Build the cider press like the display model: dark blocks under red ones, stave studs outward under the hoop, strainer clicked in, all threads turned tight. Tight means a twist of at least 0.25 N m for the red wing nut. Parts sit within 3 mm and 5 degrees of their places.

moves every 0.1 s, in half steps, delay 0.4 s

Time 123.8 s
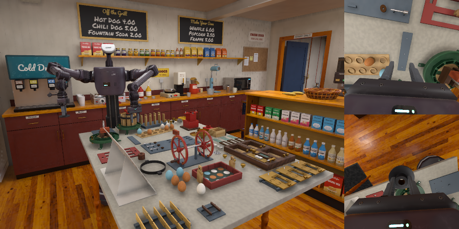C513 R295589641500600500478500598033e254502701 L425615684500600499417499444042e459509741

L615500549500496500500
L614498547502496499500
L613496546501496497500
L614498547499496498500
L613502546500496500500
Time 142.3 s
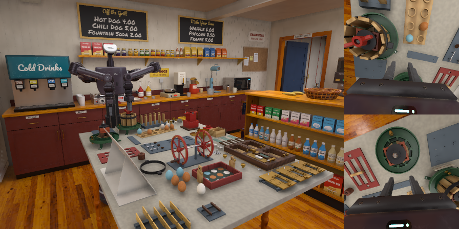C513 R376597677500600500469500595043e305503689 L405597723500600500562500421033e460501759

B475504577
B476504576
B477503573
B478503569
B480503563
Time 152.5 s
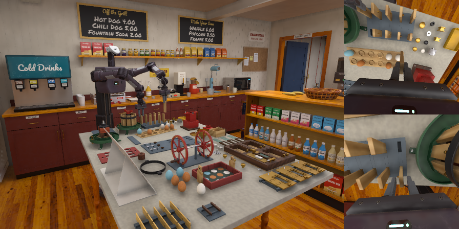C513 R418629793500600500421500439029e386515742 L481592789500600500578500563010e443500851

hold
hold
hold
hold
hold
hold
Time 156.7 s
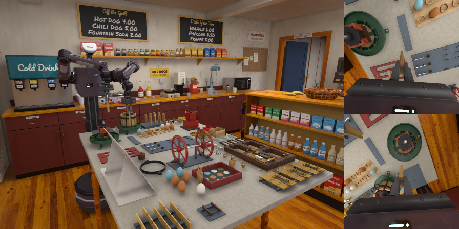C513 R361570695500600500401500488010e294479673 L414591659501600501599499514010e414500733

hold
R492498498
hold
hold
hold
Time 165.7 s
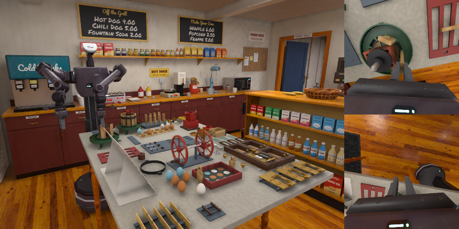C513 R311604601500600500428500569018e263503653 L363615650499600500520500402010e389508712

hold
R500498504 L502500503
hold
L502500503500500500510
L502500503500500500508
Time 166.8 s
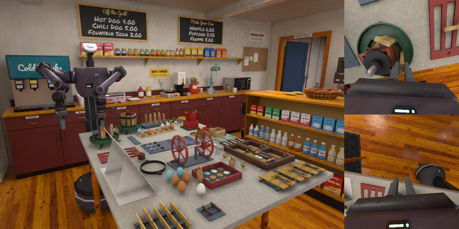C513 R311604602500600500428500569018e263503653 L363619650499600500520500402020e389511712

L500442504
L500450504
L500464504
L500482504
hold
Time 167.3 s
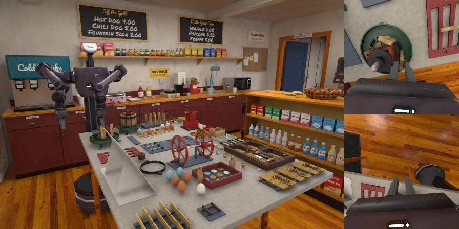C513 R311604602500600500428500569018e263503653 L363612650499600500520500402018e390507713

hold
hold
hold
B499506507
L502498503 B496516520
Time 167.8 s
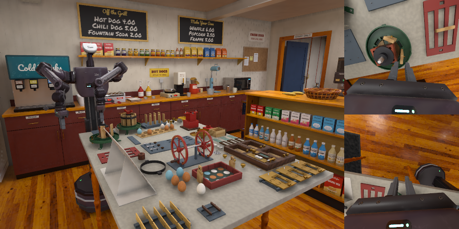C513 R311604602500600500428500569018e263503653 L363604650499600500520500402018e391503714

B492528535
B489539548
B487547558
B485553565
B484556570
B483557572
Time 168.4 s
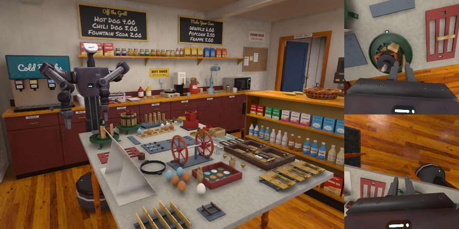C513 R323605606501600501424500565018e274503656 L373604657500600501526501403018e399502724

B483555570
B484552566
B486546559
B489539549
B493529536
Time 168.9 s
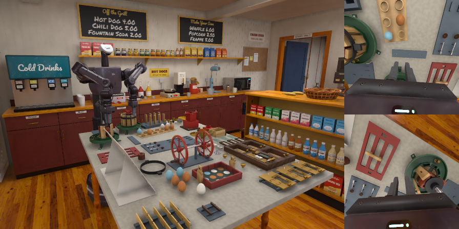C513 R385604641500600500410500544018e323503675 L421604703499600500549500413018e427502773

B496518523
B498507509
hold
hold
hold
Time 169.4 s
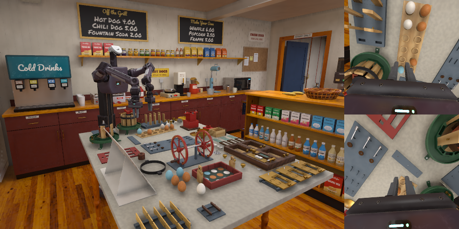C513 R427603680500600500403500524018e359503700 L448603748499600499566500425018e439503816

hold
R503494512
hold
hold
hold
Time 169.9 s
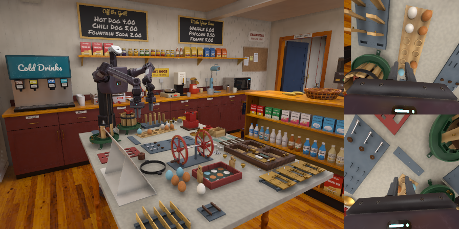C513 R428604680500600501403500523018e361503701 L449604749500600500567500426018e440503819

hold
L495504515500518500511
L494510532500540500500
R500496507 L493518549500560500500
L488524561500578500500
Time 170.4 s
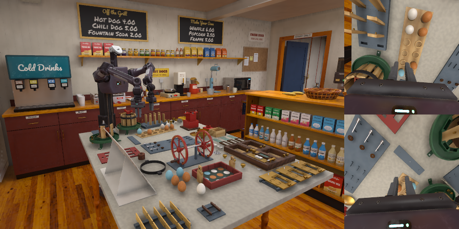C513 R429604682500600500403500523018e361503702 L449604750499600500567500426018e440503820

L484528569500592500500e518492536
L482530570498600501500e526506545
L481532573498602501500e529520548
L483532572500602500500e529526550
L486528565499592498500e519516538
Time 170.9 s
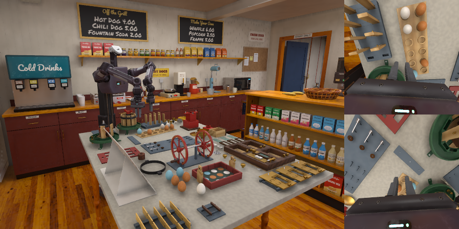C513 R429604682500600500403500523018e361503702 L448608759500600500529500404025e442500825

L487524555500576500500e511510526
L490522537500552500500e511516521
L493522523500530500500e508522509
L497512511500514500500
hold
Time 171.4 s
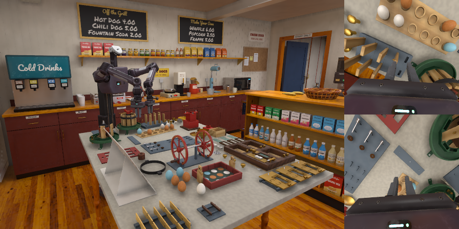C513 R429604682500600500403500523018e361503702 L443617778500600500440500420029e449502839

L499500503
hold
hold
L499516503
L500534504e506536494
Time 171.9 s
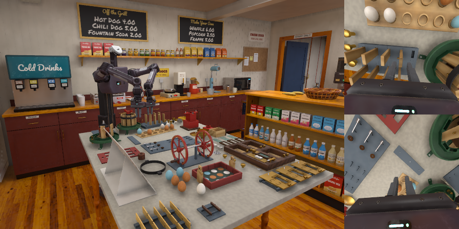C513 R429604682500600500403500523018e361503702 L442621783500600500420500439029e451505842

L500538504e508546498
L499532503e505538497
L499518503
hold
hold
L498498501500500500471
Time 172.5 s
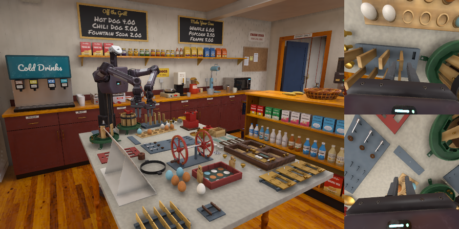C513 R429604682500600500403500523018e361503702 L442627784499600500421500439029e452511841

hold
hold
hold
hold
hold
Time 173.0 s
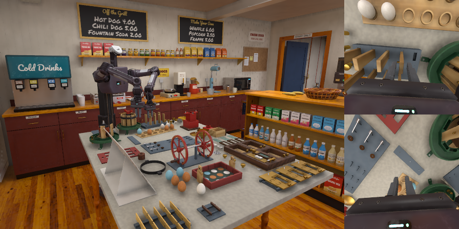C513 R429604682500600500403500523018e361503702 L442629783500600500421500439029e452513841

hold
hold
R499500524500496500511 L499474503
R498504550500490500500 L499446503
R497506579500484500500 L498416504
R495510599500480500500 L500396504
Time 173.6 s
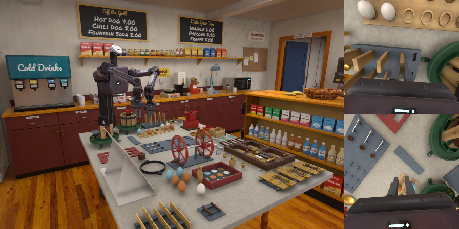C513 R429604682500600500403500523018e361503702 L442629783500600500421500439010e452513841

R497512613500476500500 L517386504
R498512619500476500500 L535392504e485440526
R500512622500476500500 L566416504
R499514620500474500500 L595444505
R499514620500474500500 L612470506
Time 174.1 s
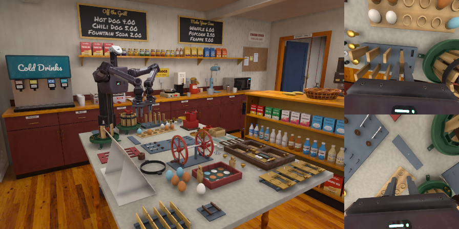C513 R429606697500600500401500512029e361502702 L443613783500600500421500439010e452503847

R498514619500476500500 L619486506
R498514619500476500500 L614494505
R498512619500476500500 L599494505e504526469
R495512618500474500500 L573496504
R495512618502474499500 L547498504
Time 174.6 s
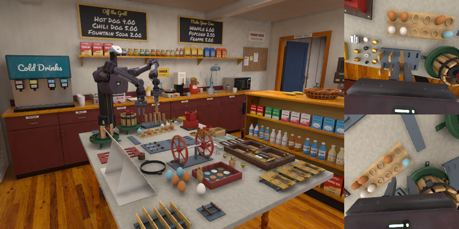C513 R429610730500600500401500487029e368502707 L463593784499600500421499439010e449493852

R496514620502476499500 L523498502
R495514618500476500500
R496512615500476500500
R497512613502476499500
R497510598502478499500
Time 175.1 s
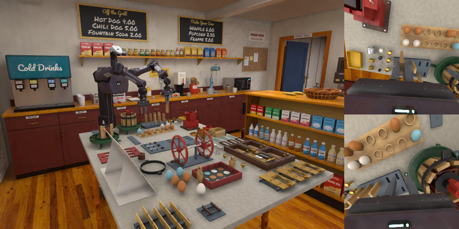C513 R429614763500600500407500464029e382504720 L488592785499600500421499439010e450497846

R497510579500482500500
R498512550500490500500
R497514525502496499500
R495510508502498499500
hold
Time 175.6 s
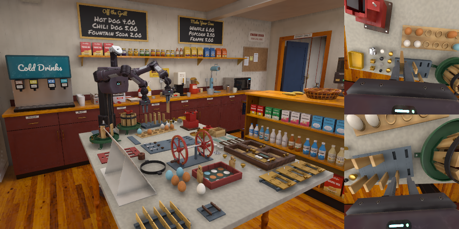C513 R429618794500600500417500444029e394509741 L489592785499600500421499439010e450497846

hold
hold
hold
hold
hold
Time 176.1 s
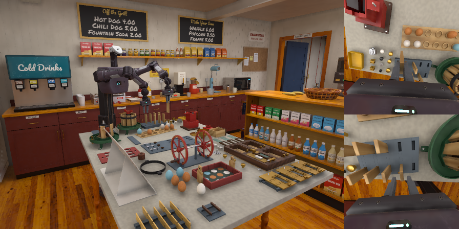C513 R429621802500600500420500440029e396512747 L489592785499600500421499439010e450498846

R498500497 L493498497
hold
R498498497
hold
hold
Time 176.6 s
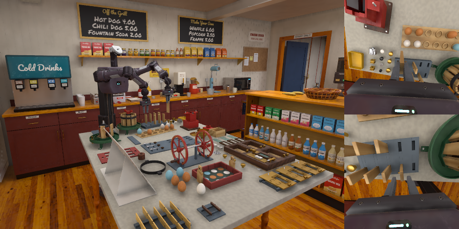C513 R429621802500600500420500440029e396512747 L489592785499600500421499439010e450498846

R496518498
R498536497500498500500
R498540497 L497498499
R497532499
R496518500
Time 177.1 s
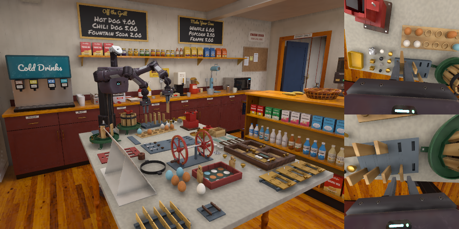C513 R429621801500600500420500440029e396511747 L488592785499600500421499439010e450498846

hold
hold
R496498498500500500471
hold
hold
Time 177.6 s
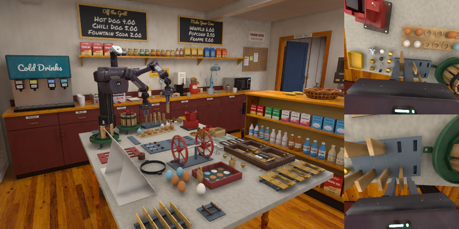C513 R429629801500600500421500439029e397517749 L489592785499600500421499439010e450498846

hold
hold
hold
hold
hold
R497476499
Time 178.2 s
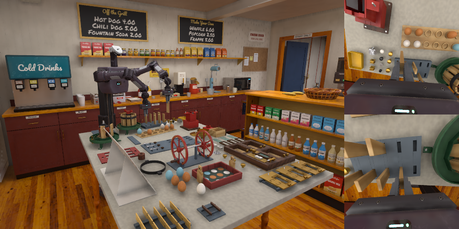C513 R429629801500600500421500439010e397517749 L489592785499600500421499439010e450498846

R497448499
R497420499
R496400500
R497388499
R497382499
R497380499
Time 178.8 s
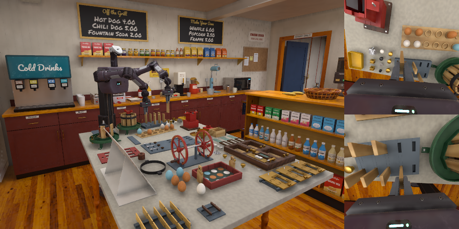C513 R429622801500600500421500439010e397513747 L489592785499600500421499439010e450498846

R497380499
R496390500e472436503
R496402500e468430513
R497426499e472446512
R497452499
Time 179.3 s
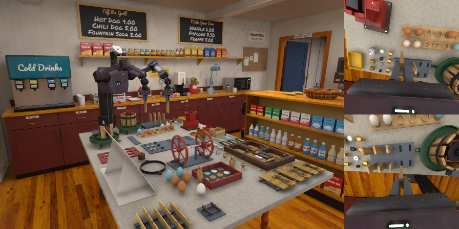C513 R429590801500600500421500439010e391495743 L488592785499600500421499439010e450498846

R497476499
hold
hold
hold
hold
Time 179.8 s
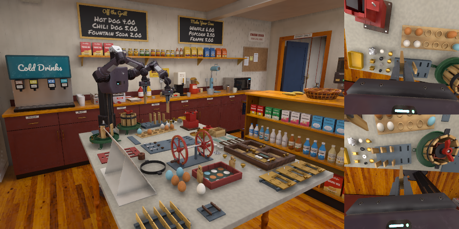C513 R429570801500600500421500439010e383480744 L488592785499600500421499439010e450497846

L496496500
hold
R494500499
hold
hold
hold
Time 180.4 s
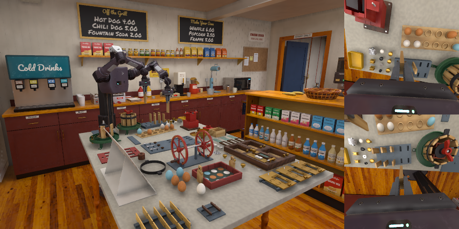C513 R429569801500600500421500439010e383480745 L488592785499600500421499439010e450497846

B501497497
B502489487
B505477472
B507465458
B508455447
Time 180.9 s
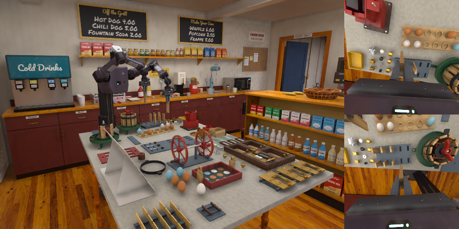C513 R429570801500600500421500439010e383480744 L488592785499600500420499439010e450497846

B509448437
B510443431
R495496508 B510441429
L499496510499500498500 B509441430
B508445433
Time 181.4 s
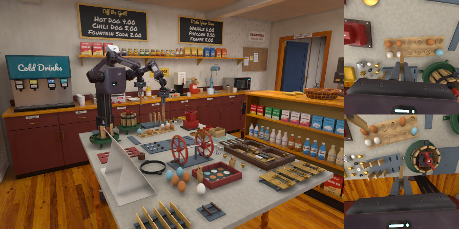C513 R419570771499600500413500451010e367480724 L475592747499600500413499451010e446497817

B508450439
B507458449
B506467461
R504500507498500501500 B504479474
B502491488
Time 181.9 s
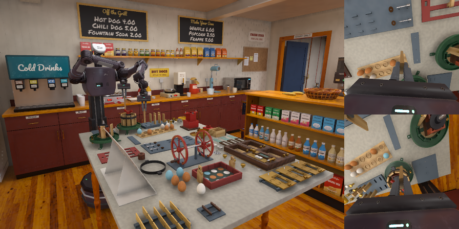C513 R388569722500600500403500476010e328480692 L437592683500600500403500476010e428497760

hold
hold
hold
hold
hold
